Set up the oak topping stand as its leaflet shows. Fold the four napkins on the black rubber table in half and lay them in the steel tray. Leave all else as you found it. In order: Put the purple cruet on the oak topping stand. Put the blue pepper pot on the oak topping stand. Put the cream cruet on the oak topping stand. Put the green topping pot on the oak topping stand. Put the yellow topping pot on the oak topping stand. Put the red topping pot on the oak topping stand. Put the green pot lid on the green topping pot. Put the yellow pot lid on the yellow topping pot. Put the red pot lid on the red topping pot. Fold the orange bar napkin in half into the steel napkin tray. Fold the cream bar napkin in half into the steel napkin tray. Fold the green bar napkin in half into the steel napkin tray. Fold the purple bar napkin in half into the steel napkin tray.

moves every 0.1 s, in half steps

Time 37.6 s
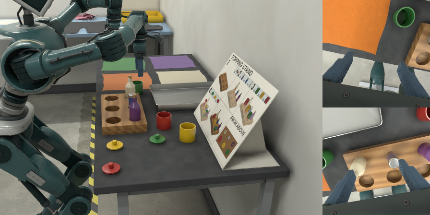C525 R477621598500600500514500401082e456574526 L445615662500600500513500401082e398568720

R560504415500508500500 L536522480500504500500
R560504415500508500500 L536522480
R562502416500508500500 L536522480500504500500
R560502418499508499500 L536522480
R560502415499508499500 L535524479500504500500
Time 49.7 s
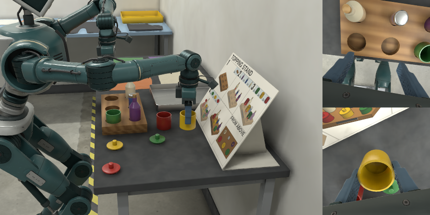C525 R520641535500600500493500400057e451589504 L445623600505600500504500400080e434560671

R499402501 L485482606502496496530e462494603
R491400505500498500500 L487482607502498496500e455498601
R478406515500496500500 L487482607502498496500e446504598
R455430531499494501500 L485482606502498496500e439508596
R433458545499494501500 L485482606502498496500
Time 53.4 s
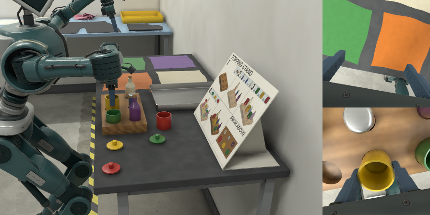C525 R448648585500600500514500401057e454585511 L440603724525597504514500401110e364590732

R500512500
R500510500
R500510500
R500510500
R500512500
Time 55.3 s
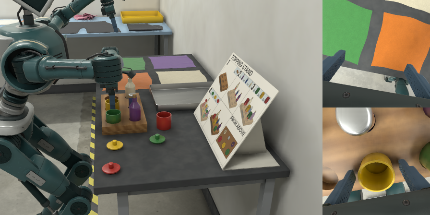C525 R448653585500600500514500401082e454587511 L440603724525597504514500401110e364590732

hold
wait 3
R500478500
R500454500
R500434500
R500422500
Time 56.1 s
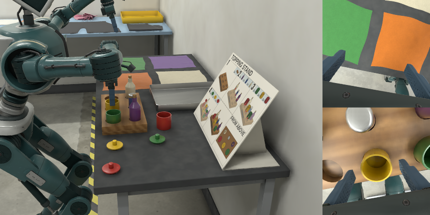C525 R448646585500600500514500401082e454583511 L440603724525597504514500401110e364590732

R501410499500504500500
R507406496500510500500
R532422484500518500500e481460485
R559446470500522500500
R580472460500524500500
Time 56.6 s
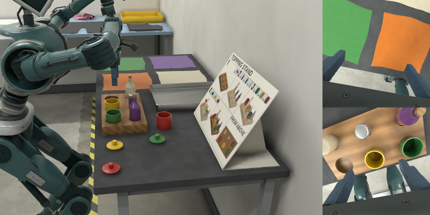C525 R454623582500600500502500400082e449574507 L440603724525597504514500401110e364590732

R588492457500524500500
R591500457500524500500
R591500457500524500500
R593500456499524499500
R591500454499526499500
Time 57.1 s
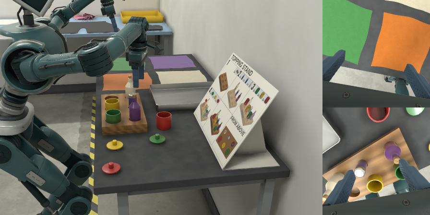C525 R478622570500600500480500402082e448577502 L440603724525597504514500401110e364590732

R591502454499526499500e501502501
R588510457500524497500e505500509
R572536466500520497500
R552564477500516500500
R529576487
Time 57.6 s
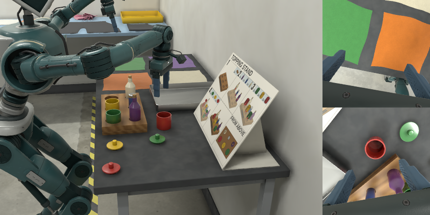C525 R498629560499600500460500408082e449581503 L440603724525597504514500401110e364590732

R510570496
R500554500500500497500
R499536501
R499518501
R500506500
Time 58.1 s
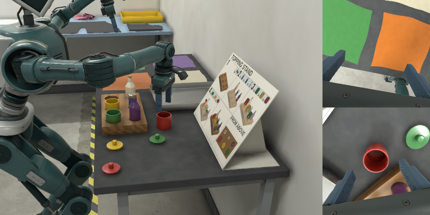C525 R500642559500600500460500408082e450586503 L440603724525597504514500401110e364590732

hold
hold
R500510500
R501520501
R500534500
R500542500
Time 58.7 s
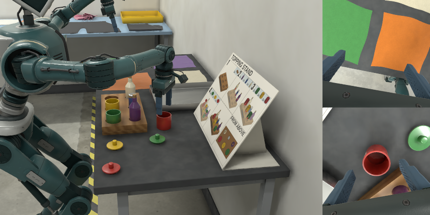C525 R500646559500600500460500408082e450588503 L440603724525597504514500401110e364590732

R501546499
R503544500
R500534500
R500522500
R500510500
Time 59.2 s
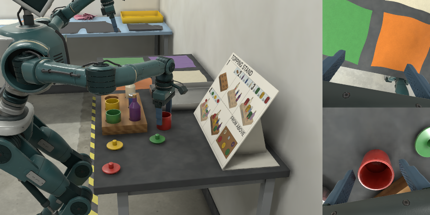C525 R500655559500600500460500408082e451592503 L440603724525597504514500401110e364590732

R500504500
hold
R500500500501500501460
R500500500501500501460
R500500500500500500460
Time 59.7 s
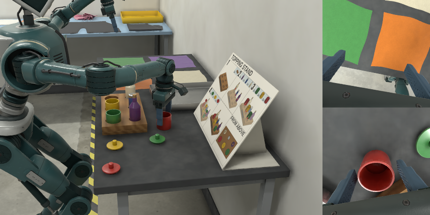C525 R500656559500600501460500408069e451593503 L440603724525597504514500401110e364590732

R500500500500500500460
R500500500500500500460
R500500500499500501490
R500500500500500500490
R500500500500500500490
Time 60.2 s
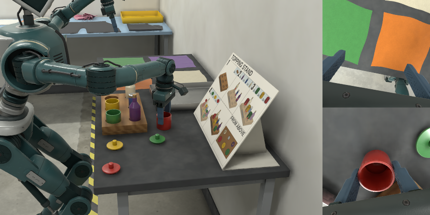C525 R500656559500600500460500408058e451593503 L440603724525597504514500401110e364590732

hold
hold
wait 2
R500478500
R500454500
R500432500e497466500
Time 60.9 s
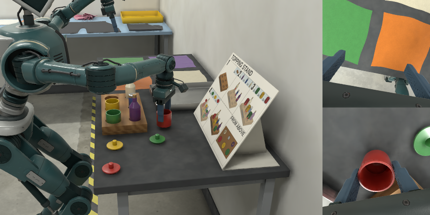C525 R500652559500600500460500408057e450591503 L440603724525597504514500401110e364590732

R499418501
R500406500
R499402501
R491402508500494500500
R479408519499486499500
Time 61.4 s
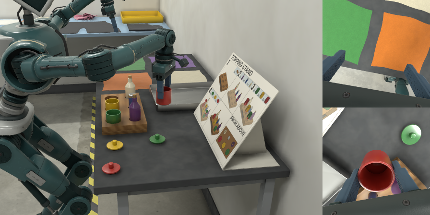C525 R499627560500600501461500408058e450580504 L440603724525597504514500401110e364590732

R459432538499482499500
R441458554499482501500e499474514
R429482565499482501500e502480517
R426494568500482500500e506486522
R426500570501482501500e509488527
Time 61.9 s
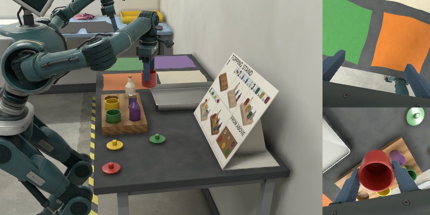C525 R484617574501600500477500403057e450574508 L440603724525597504514500401110e364590732

R426502570501482501500
R426500570500480500500
R426498568500480500500
R425500569500482503500
R426502570501482501500
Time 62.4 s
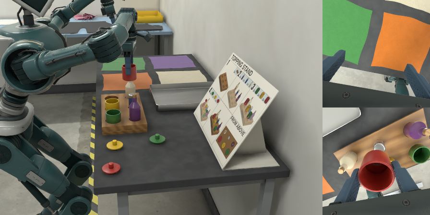C525 R464617593500600500494500400057e453571519 L440603724525597504514500401110e364590732

R428502569500482500500
R426504568500482500500e508484565
R434522564500482500500e507490564
R444546554500482500500
R464574535501488501500
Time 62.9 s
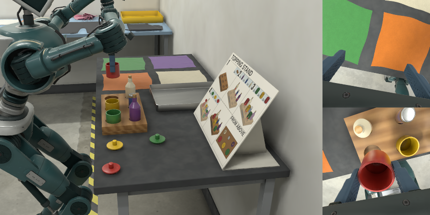C525 R446622611501600499511499401057e456569537 L440603724525597504514500401110e364590732

R482588516501494501500
R496586504
R500574500
R500554500
R499536499
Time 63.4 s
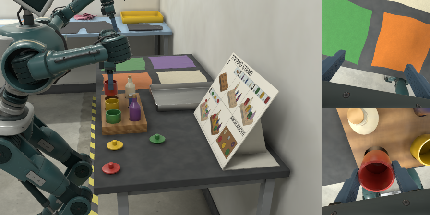C525 R444643613500600500514500401057e459579540 L440603724525597504514500401110e364590732

R500516500
hold
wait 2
R501500499
R501504499
R503508500
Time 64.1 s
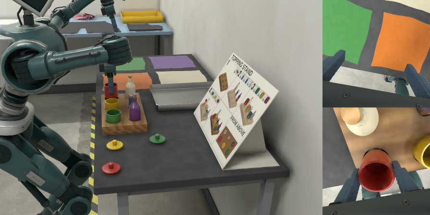C525 R444645613500600500514500401057e460581540 L440603724525597504514500401110e364590732

R503510500
R503510500
R500510500
R500510500
R499510501
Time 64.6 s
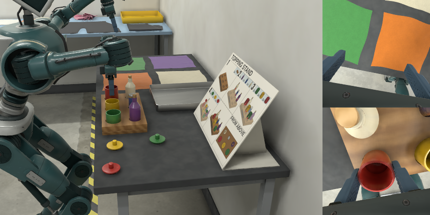C525 R444648613500600500514500401057e460582540 L440603724525597504514500401110e364590732

R500500500
hold
hold
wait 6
R499500501
R499502501
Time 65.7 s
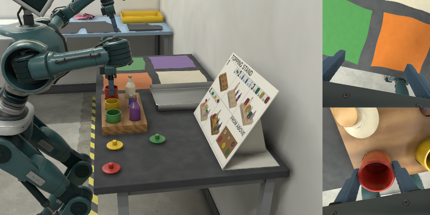C525 R444648613500600500514500401057e460582540 L440603724525597504514500401110e364590732

R499506499
R499510499
R500510500
R500510500
R500510500
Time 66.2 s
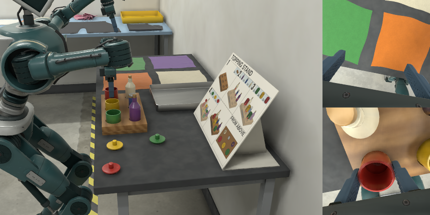C525 R444650613500600500514500401057e460584540 L440603724525597504514500401110e364590732

R500512500
R500512500
R500510500
R500510500
R500500500
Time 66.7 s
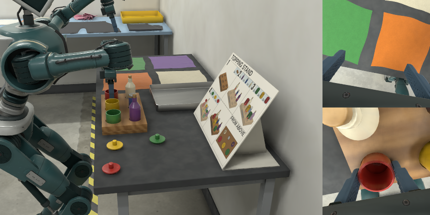C525 R444652613500600500514500401057e460585540 L440603724525597504514500401110e364590732

hold
hold
hold
hold
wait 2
R500502500500500500521
